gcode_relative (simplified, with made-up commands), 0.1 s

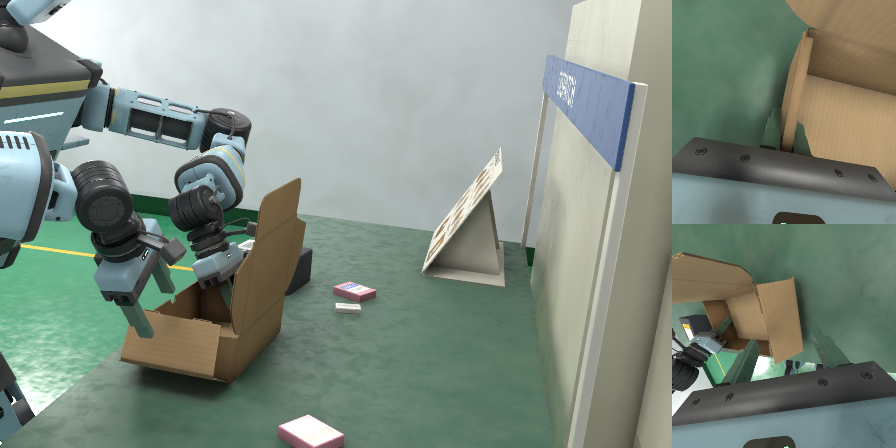R 499 -230 141, 15 51 -85, 3 -86 -51, 72. L 516 97 24, 48 0 -87, -2 -100 -1, 9. Base. Camera 962 -1236 552, -20 95 -24, 97 23 9

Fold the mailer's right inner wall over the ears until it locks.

T1 G91 G1 X-0.5 Y-3.6 Z-18.2 A4.9 B-0.8 C0.1 S72.0
T2 G91 G1 X0.0 Y0.0 Z0.0 A0.0 B0.0 C0.0 S6.8
